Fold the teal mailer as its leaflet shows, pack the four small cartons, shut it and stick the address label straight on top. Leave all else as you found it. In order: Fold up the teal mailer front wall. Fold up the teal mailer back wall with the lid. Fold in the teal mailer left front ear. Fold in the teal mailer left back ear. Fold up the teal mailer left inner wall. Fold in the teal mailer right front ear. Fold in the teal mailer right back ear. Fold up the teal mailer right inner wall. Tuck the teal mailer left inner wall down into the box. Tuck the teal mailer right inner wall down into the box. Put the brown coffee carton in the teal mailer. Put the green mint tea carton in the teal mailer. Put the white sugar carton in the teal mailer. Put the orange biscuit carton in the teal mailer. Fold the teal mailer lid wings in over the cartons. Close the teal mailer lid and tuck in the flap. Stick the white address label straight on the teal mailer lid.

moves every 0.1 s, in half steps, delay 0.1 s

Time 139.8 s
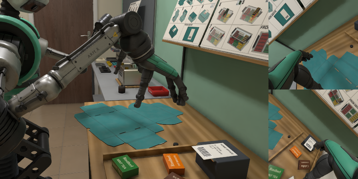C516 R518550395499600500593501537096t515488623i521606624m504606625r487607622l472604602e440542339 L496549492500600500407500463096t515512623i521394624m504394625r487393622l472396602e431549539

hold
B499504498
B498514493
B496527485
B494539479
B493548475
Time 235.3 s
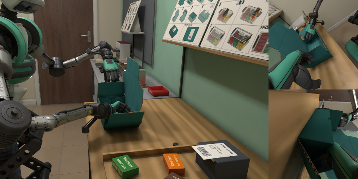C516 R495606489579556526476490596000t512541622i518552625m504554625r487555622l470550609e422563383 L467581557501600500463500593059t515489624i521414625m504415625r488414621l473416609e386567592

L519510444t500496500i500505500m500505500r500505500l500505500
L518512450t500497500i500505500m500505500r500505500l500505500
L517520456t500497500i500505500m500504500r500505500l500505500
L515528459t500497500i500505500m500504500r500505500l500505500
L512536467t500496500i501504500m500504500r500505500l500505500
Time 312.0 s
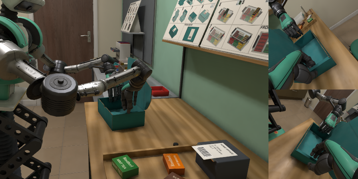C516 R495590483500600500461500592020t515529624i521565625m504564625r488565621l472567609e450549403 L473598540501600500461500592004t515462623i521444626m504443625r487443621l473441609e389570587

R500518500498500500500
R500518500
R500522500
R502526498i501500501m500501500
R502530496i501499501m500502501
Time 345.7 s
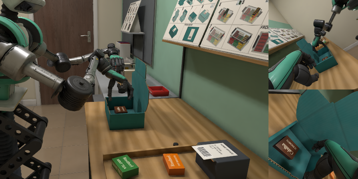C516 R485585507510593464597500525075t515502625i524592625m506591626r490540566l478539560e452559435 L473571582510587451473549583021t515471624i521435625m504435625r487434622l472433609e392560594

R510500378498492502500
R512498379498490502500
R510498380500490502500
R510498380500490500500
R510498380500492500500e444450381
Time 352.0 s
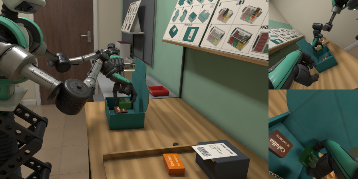C516 R491588502508592463598500521049t515514624i524578625m507578626r490542556l478542551e451560432 L473571582510587451473549583021t515471624i521435625m504435625r487434622l472433609e392560594

hold
R500530500e496504496
R500560500e491512493
R500576500
R500570500
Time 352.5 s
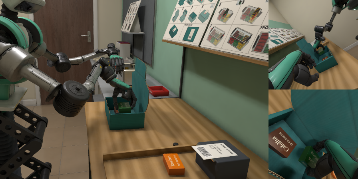C516 R491596502508592463598500521049t515514624i524578625m507578626r490542556l478542551e450561431 L473571582510587451473549583021t515471624i521435625m504435625r487434622l472433609e392560594

R500560500
R500548500
R500534500
R500522498
R498510498
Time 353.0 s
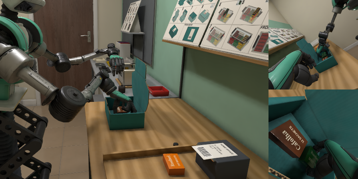C516 R491608502508593463598500521049t515514624i524578625m507578626r490542556l478542551e447565430 L473571582510587451473549583021t515471624i521435625m504435625r487434622l472433609e392560594

hold
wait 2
Rt500512499i500496500m500492498
Rt500501500i501500500m500499500
R500506498t500499500i500501500m500501500
Rt500499500i500502500m500502500
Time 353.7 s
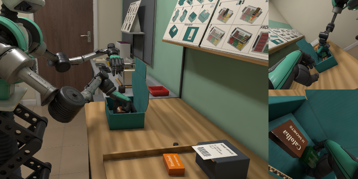C516 R491609502509593464598499521050t515513625i524579625m507578626r490542556l478542551e447566430 L473571582510587451473549583021t515471624i521435625m504435625r487434622l472433609e392560594

Rt500499500i500503500m500502500
Rt500498500i500504500m500503500
Rt500494500i501510501m500508500r500500503l500499503
Rt500494500i501512501r500499504
Rt500497500i501514500m500504499r500498508l501498506
Ri502512499l500499504
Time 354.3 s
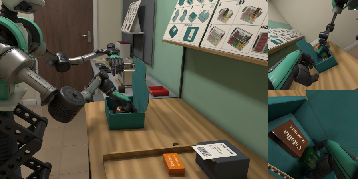C516 R491609502509593464598499521060t515508625i523581625m507585626r490542557l478541552e447566430 L473571582510587451473549583021t515471624i521435625m504435625r487434622l472433609e392560594

R500484498t500501500i502510499l500500503
R500442498r500500502l500500502
R499404490i500499500r500500502e523468495
R491390473i499493501
R491408441500504500500i499492501l500500501
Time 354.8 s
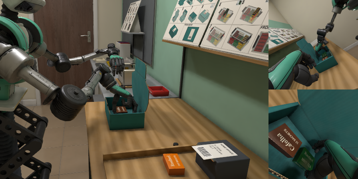C516 R491599501508593463598500521069t515507625i525595625m507587625r490540565l478540558e449563429 L473571582510587451473549583021t515471624i521435625m504435625r487434622l472433609e392560594

R501440407500508502500
R510472384498512502500
R513490377498514502500l501499501e480486401
R513496375498516500500e472480400
R515498375500516500500e465478401
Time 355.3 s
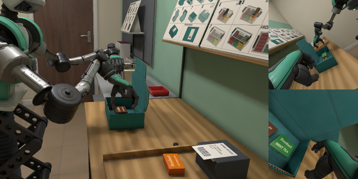C516 R491585478505593463599500514065t515507625i524587626m507587625r490540566l478540559e448558411 L473571582510587451473549583021t515471624i521435625m504435625r487434622l472433609e392560594

R515498377500516500500e459474406
R515498377500516502500e456468410
R515496377500516502500
R515498375498518500500
R515496377498518500500
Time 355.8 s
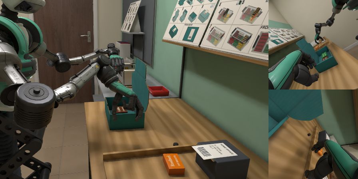C516 R495585450500593463600500501065t515507625i524587626m507587625r490540566l479539560e437551386 L473571582510587451473549583021t515471624i521435625m504435625r487434622l472433609e392560594

R515496377500516500500
R515498377500516500500
R515498375500516500500
R515498377500516500500
R515496377500516500500
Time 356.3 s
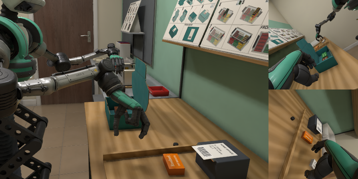C516 R499585415494593463599501485065t515507625i524587626m507587625r490540566l479539560e423536370 L473571582510587451473549583021t515471624i521435625m504435625r487434622l472433609e392560594

R515502377500516500500
R514510379500516500500
R512536395500514500500
R509574423
R507578455498504498500
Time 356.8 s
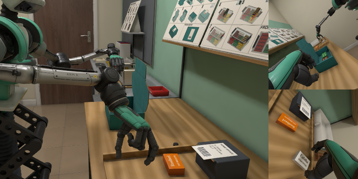C516 R503588384488593464596501472065t515507625i524587626m507587625r490540566l479539560e414522364 L473571582510587451473549583021t515471624i521435625m504435625r487434622l472433609e392560594

R502546482
hold
hold
hold
hold
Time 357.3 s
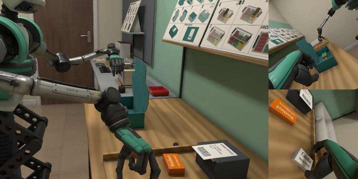C516 R504598378488592464595500470065t515507625i524587626m507587625r490540566l479539560e414524364 L473571582510587451473549583021t515471624i521435625m504435625r487434622l472433609e392560594

R500528500t500502500i500499500m500497500
R498552500t500504500i500497500m500495500
R498554502t500504500
R498534500t500504500i500497500m500495500
R498518500t500504500i500496500m500495500
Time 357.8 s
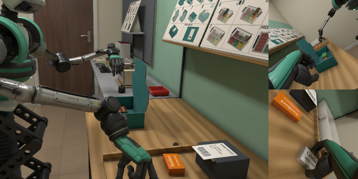C516 R503606378488592464595501470059t515510625i524585626m507583625r490540566l479539560e415528365 L473571582510587452473549583021t515471624i521435625m504435625r487434622l472433609e392560594

Rt500504500m500495500
Rt500504500i500496500m500495500
Rt500504500m500495500
Rt500504500m500495500
R498502500t500504500i500496500m499500500
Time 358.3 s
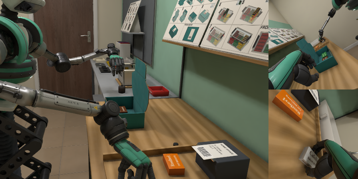C516 R503608378489593464595500470050t515515625i523583626m507576625r490540566l479539560e416529365 L473571582510587451473549583021t515471624i521435625m504435625r487434622l472433609e392560594

Rt500504500m500501500
Rt500499500
hold
R498498500i500496500
R498482500t500501500i500500499
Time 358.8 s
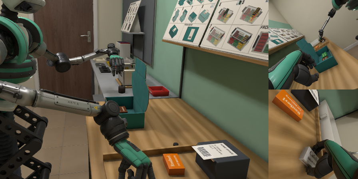C516 R503608378489593464595500470048t515516625i523582626m507576625r490540566l479539560e416529365 L473571582510587451473549583021t515471624i521435625m504435625r487434622l472433609e392560594

R498456502t500510499i500497500m500495499r500500499l500500499
R499418510t501520496i500494499m499490497r500500497l500500497
R497396524t502524494i499489499m499488497l501500497
R494406552500498502500t502520494i499489498m499489497r500500497
R488432581500494502500t499491503i501500501m500503503r500500502l500500502
